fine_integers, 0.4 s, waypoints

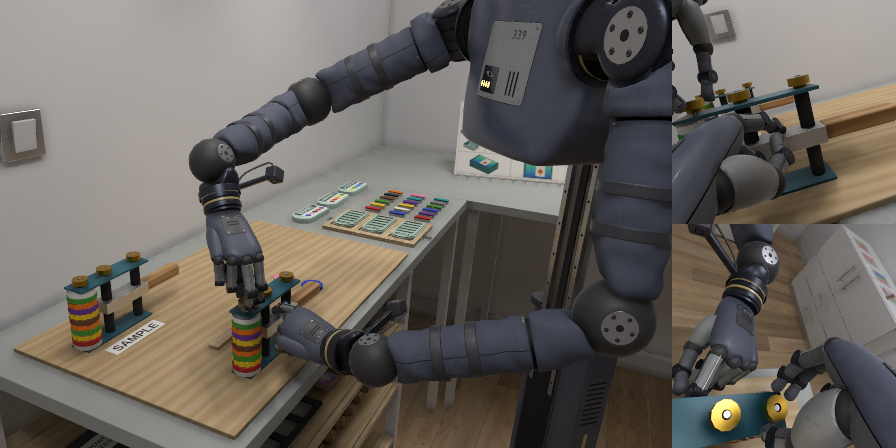R 506 -39 997, 0 -1 -100, -20 98 -1, 30, tips 15 24 125, 24 69 125, 6 69 126, -10 40 66, -21 39 59. L 416 -59 893, 3 -69 -73, -64 54 -54, 0, tips 33 -78 94, 29 -110 121, 6 -40 64, -10 -37 59, -22 -38 54. Camera 623 767 1423, -29 -89 -35, -96 29 4
50643,-3939,99706,-3202,31227,-84,3001,1508,2427,12473,2428,6914,12526,603,6941,12569,-967,4019,6553,-2112,3917,5897,41577,-5873,89259,9523,-25565,10363,0,3251,-7832,9426,2878,-10957,12105,554,-4007,6387,-970,-3734,5877,-2220,-3760,5446

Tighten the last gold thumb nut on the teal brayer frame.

50747,-3839,99617,-15568,27229,2,3038,1437,2379,12477,2424,6855,12524,600,6902,12568,-968,4020,6572,-2097,3919,5950,41381,-5625,87952,9653,-25648,9737,0,3286,-7808,9431,2219,-8475,12553,557,-4009,6378,-970,-3737,5862,-2161,-3682,5484
